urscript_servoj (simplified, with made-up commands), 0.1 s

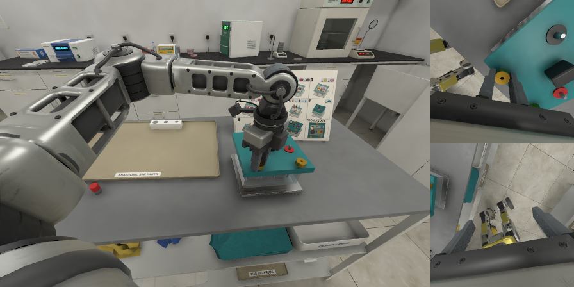R joints 140 57 -101 108 -53 111 -107, 330 -249 360, 0 0 -100, -29 -96 0, 110. L joints 99 31 -96 99 -82 87 140, 440 97 139, 0 -1 -100, 95 -30 0, 25. Torso joints 414. Base. Camera 114 43 450, 68 39 -62, 50 -86 0
right: servoj([2.4491, 0.9863, -1.7563, 1.8848, -0.9266, 1.9343, -1.8699])
right: rq_move(0)
left: servoj([1.7300, 0.5349, -1.6761, 1.7268, -1.4364, 1.5217, 2.4484])
left: rq_move(196)
set_torso([0.414])
set_base([0.000, 0.000, 0.0000])

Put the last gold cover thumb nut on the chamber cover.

left: servoj([1.7075, 0.5349, -1.6507, 1.7240, -1.4513, 1.5404, 1.9347])
left: rq_move(208)
set_base([0.000, 0.000, -0.0002])
